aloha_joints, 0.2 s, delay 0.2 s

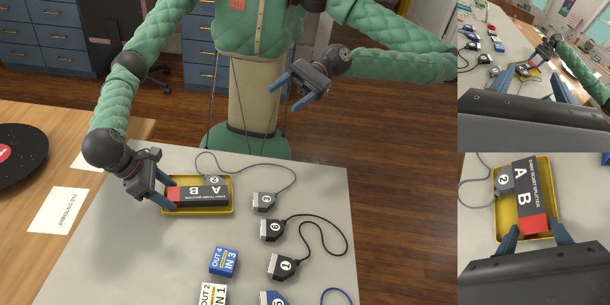R joints 70 8 -46 47 -94 97 -79, 1004 23 24, -24 59 -77, 93 37 -1, 61. L joints 52 68 -49 130 -146 33 -119, 752 241 199, 83 -52 -18, -48 -85 23, 70. Torso joints 543. Camera 1565 314 715, -73 -19 -66, -28 96 3
[0.904, 1.182, -0.851, 2.268, -2.541, 0.575, -2.078, 0.63, 1.230, 0.138, -0.796, 0.812, -1.639, 1.700, -1.373, 0.55, 0.543]

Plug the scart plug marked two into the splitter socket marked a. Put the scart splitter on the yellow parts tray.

[0.904, 1.182, -0.851, 2.269, -2.542, 0.576, -2.078, 0.63, 1.254, 0.161, -0.788, 0.862, -1.615, 1.734, -1.325, 0.55, 0.543]
